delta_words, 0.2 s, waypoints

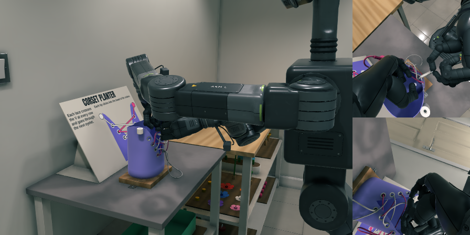R -37 326 1029, -69 39 61, -66 0 -75, 0, tips 18 37 106, 20 52 108, 7 45 65, -10 43 58, -21 41 52. L -74 323 1065, -13 87 -47, -59 -45 -67, 6, tips 18 -32 106, 18 -62 108, 6 -43 74, -10 -40 66, -21 -39 59. Base. Camera 500, 0 25 97, 100 -1 0

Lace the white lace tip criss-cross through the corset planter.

R left 9 up 1 away 9 tipaway 0 open 1t500504498i501496498m500500500r500500500l500500500 L right 0t500500500i500501500m500500500r500500500l500500500
